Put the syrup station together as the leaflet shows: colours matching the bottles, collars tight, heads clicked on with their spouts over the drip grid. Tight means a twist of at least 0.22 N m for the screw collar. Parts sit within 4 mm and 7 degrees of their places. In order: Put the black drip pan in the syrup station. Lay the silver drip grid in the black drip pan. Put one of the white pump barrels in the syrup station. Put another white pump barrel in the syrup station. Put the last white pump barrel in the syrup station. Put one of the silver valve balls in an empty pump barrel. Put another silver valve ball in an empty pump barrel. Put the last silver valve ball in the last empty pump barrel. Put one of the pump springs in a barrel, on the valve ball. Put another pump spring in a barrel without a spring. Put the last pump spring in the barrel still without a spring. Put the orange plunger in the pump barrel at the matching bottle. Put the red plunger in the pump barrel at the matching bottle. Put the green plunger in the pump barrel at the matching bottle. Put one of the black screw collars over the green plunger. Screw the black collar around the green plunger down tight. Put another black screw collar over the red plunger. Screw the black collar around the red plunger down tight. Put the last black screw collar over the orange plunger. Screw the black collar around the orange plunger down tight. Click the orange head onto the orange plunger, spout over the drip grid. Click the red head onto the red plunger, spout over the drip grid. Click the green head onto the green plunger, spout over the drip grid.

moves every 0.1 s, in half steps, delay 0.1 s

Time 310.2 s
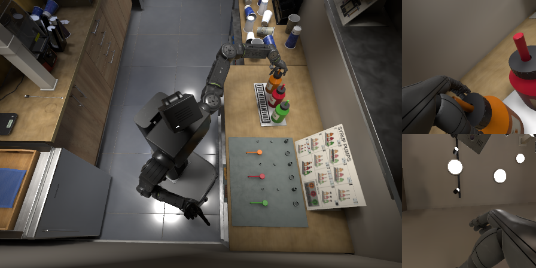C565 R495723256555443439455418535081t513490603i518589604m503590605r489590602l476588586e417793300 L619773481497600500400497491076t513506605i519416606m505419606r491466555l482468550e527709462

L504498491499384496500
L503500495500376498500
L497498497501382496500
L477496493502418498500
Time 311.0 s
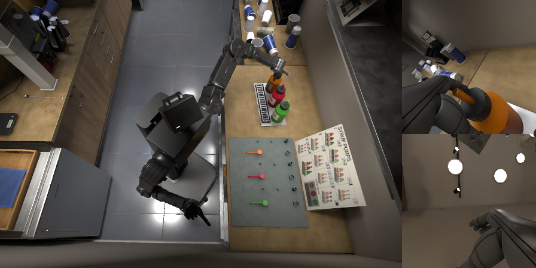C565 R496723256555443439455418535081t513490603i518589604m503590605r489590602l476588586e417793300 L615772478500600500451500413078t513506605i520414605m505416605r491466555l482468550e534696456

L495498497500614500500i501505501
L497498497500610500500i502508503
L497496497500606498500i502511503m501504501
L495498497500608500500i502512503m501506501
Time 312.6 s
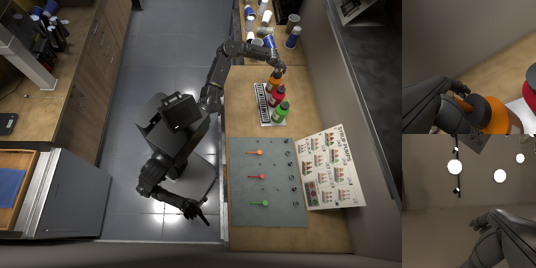C565 R495723256555443439455418535081t513490603i518589604m503590605r489590602l476588586e417793300 L619772480498600499409498458077t513506605i520416606m506416605r491466555l482468550e529702459

L497498495503382497500
L477496491503418497500e522508492
L462496488500472498500
L466498488500542500500
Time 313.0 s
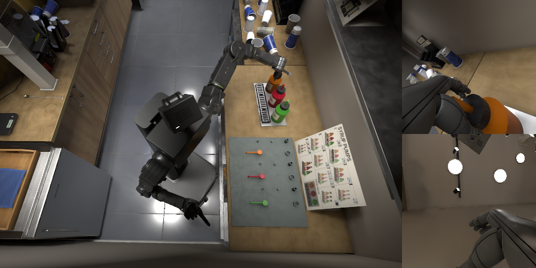C565 R496723256555443439455418535081t513490603i518589604m503590605r489590602l476588586e417793300 L619773479500600500454500411077t513506605i520416605m506416605r491466555l482468550e537700456

L477498493500592502500
L489498496500616502500
L495496497500618500500i501506502
L498496498500612500500i501509503
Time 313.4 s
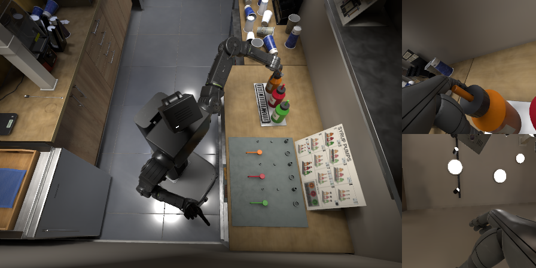C565 R495723256555443439455418535081t513490603i518589604m503590605r489590602l476588586e417793299 L614773479499600500425499434080t513506605i519409603m505414605r491466555l482468550e529696458

L497496497500608498500i501512503m501505501
L495498497500610500500i501513503m501507501
L493500496498620500500i500512503m501508502
L498500498498622500500i500510502m500510501
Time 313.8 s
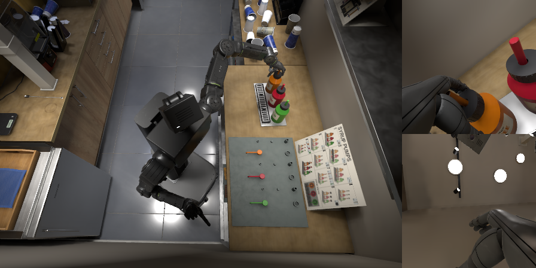C565 R496723255555443439455418535081t513490603i518589604m503590605r489590602l476588586e417793299 L615773478498600500400498493080t513506605i520413604m505410604r491466555l482468550e522707463

L518500504497590497500i499508502
L535500510498536498500m500510501
L531500509500464500500i499497500m500507501
L516498503502410500500i500494499m500500501
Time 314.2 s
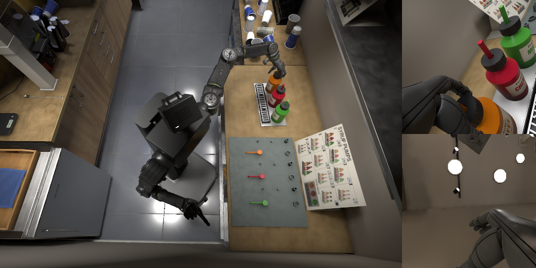C565 R496723256555443439455418535081t513490603i518589604m503590605r489590602l476588586e417793299 L618773480499600500411499545072t513506605i520423607m505420606r491466555l482468550e532720461

L502492498500384498500i500494499m500496500
L497488493501380494500i500496499m500495499
L500490492499384494500
L504496491499386496500
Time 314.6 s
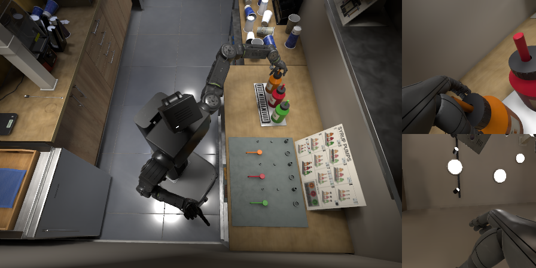C565 R495723256555443439455418535081t513490603i518589604m503590605r489590602l476588586e417793300 L619773480497600500401497489076t513506605i520416606m505417606r491466555l482468550e527710462

L506498493501384496500e543458472
L503500495501374496500
L493496496503384497500
L473496490502422498500
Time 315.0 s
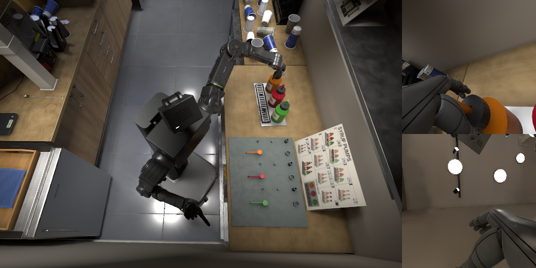C565 R496723256555443439455418535081t513490603i518589604m503590605r489590602l476588586e417793300 L619773480499600499431498428078t513506605i520416606m505416605r491466555l482468550e533700457

L462496488502480500500
L468498489500548500500
L481498494500596500500
L491498496498616502500
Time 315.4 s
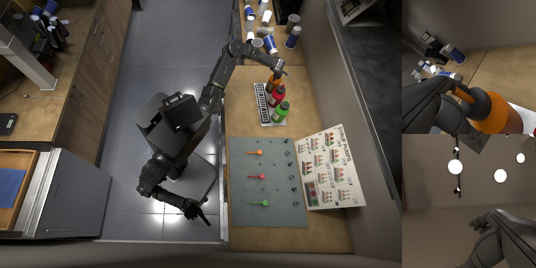C565 R496723256555443439455418535081t513490603i518589604m503590605r489590602l476588586e417793300 L615773478500600500450500414079t513506605i520413605m505416605r491466555l482468550e533698457

L495496497500618500500i501506502
L497496497500612500500i502510503
L497496497500608498500i501512503m501505501
L495498497500610500500i501513503m501507501
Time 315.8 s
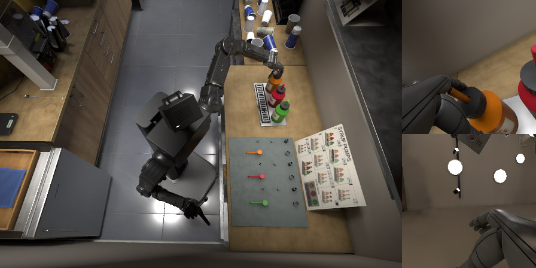C565 R496723256555443439455418535081t513490603i518589604m503590605r489590602l476588586e417793300 L615773479498600500407498464080t513506605i520408603m505411604r491466555l482468550e525699460

L493500496498620500500i500512503m500508502
L495500497498618500500i500510502m500509501
L497498497497586497500m500510501
Lm500510501
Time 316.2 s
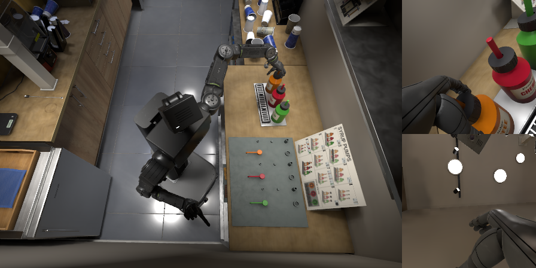C565 R495723255555443439455418535081t513490603i518589604m503590605r489590602l476588586e417793299 L614773478498600501405498531078t513506605i521419606m505412605r491466555l482468550e525716463

Li500498500
Li500494499
Li500494499r501500500
L497496497
